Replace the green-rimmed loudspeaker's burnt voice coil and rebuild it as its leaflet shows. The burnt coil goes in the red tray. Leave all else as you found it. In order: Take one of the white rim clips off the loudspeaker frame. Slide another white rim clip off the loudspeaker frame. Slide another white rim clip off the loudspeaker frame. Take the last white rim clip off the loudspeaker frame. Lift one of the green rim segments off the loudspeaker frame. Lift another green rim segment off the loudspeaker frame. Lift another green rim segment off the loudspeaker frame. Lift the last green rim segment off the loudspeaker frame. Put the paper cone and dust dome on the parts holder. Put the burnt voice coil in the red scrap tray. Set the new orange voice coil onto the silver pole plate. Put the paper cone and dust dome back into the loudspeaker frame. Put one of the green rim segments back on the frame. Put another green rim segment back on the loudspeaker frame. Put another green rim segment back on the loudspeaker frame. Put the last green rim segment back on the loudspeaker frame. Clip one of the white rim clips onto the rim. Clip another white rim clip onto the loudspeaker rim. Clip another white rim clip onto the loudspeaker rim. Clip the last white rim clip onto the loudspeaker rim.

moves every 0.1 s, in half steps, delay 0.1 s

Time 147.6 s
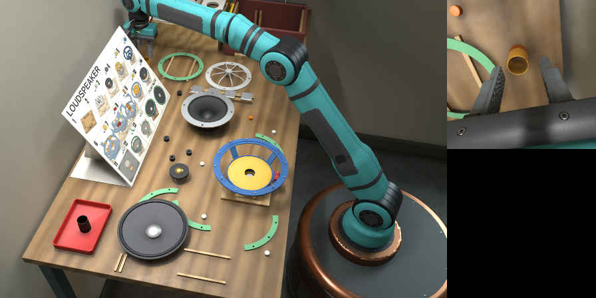C547 R432741592500600500402500518044

R507528499
R503528499
R502518496
R502506496500500500500
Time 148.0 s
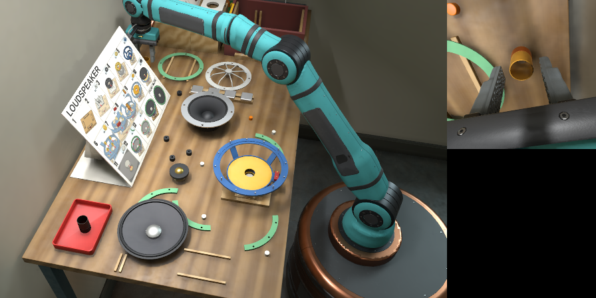C547 R432746592500600500402500518044

hold
R501498498
R501498498500500500479
hold
hold
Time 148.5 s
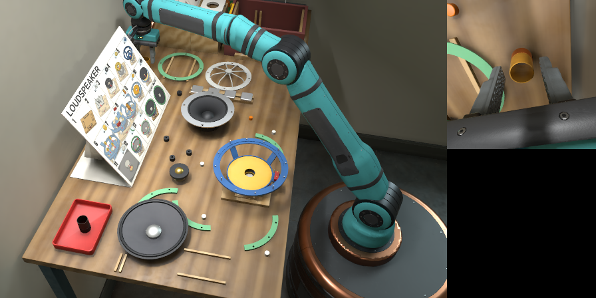C547 R432747592500600500402500518030

hold
R501492498
R501484498500500500494
R501462498
R504432497
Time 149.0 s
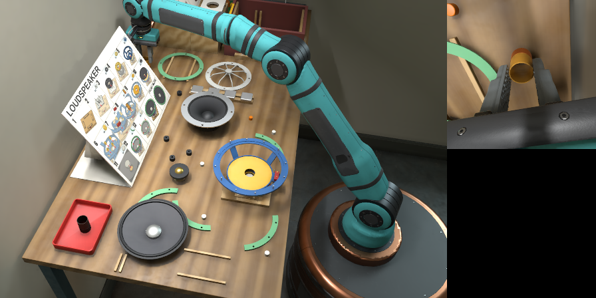C547 R432745592500600500402500518028

R504398497
R504374497
R501362498501500503500
R501358498503500504500
